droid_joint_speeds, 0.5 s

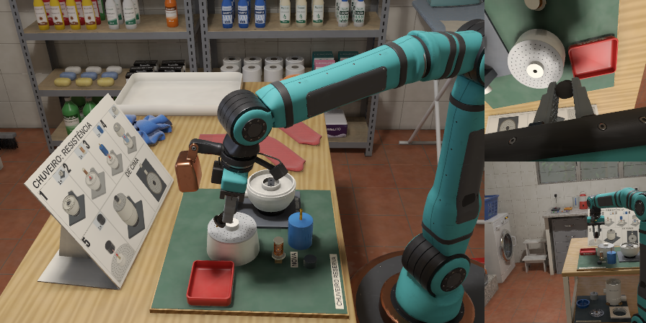R joints -22 -5 103 -5 73 27, 607 195 160, 18 -2 -98, 7 100 -1, 21. Camera 564 1036 805, 1 -85 -53, -100 1 -3

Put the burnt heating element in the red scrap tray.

[-0.20, 0.02, 0.27, -0.48, -0.66, 0.49, 1.00]
